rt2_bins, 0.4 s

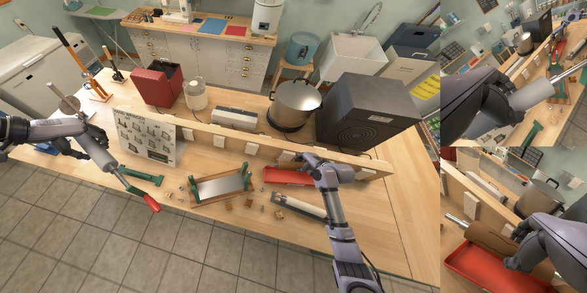R 528 -410 181, 5 17 -99, 100 -3 4, 37, tips 15 20 125, 23 72 125, 5 73 125, -13 73 122, -33 71 110. L 440 381 508, -9 -11 -99, -76 64 0, 38, tips 15 -20 124, 23 -72 126, 5 -73 126, -13 -73 121, -33 -71 109. Base. Head 0 60. Camera 226 0 902, 50 0 -87, 0 -100 0

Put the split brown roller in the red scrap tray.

0 121 94 73 129 125 124 195 128 128 128 128 128 128 128 128 128 128 128 128 128 128 128 128 128 128 128 128 128 193 128 128 128 128 128 128 128 128 128 128 128 128 128 128 128 128 128 128 128 128
